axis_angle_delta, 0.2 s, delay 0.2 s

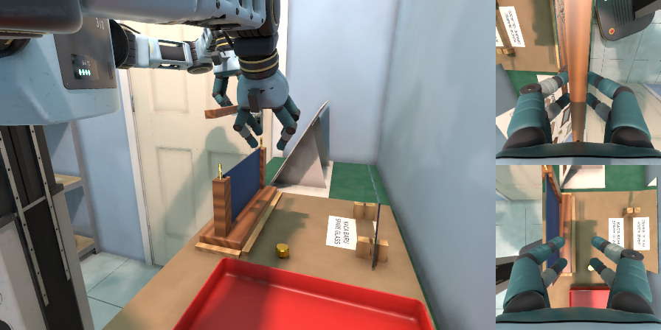R 452 -51 232, 18 46 -87, 93 -38 0, 36, tips 19 -26 131, 19 26 131, -19 26 131, -19 -26 131. L 389 148 271, 10 -5 -99, -92 38 -11, 17, tips 19 16 131, 19 -17 131, -19 -17 131, -19 16 130. Base. Camera 387 -546 328, 4 95 -29, 100 -5 -1

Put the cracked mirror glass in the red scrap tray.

right position: -4.4 8.6 -2.5; rotation: 0.91 0.17 0.38 0.2; gripper: 3.7; thumb: 0.0 0.0 0.0; index: 0.0 0.1 0.0; middle: 0.0 0.0 0.0; ring: 0.0 0.1 0.0
left position: -1.4 7.7 1.4; rotation: -0.29 -0.96 0.01 3.4; gripper: 0.2; thumb: 0.0 -2.6 -1.4; index: 0.0 3.8 -2.3; middle: 0.0 3.7 -2.2; ring: 0.0 -3.5 -2.2
base: 0.0 0.0 0.0
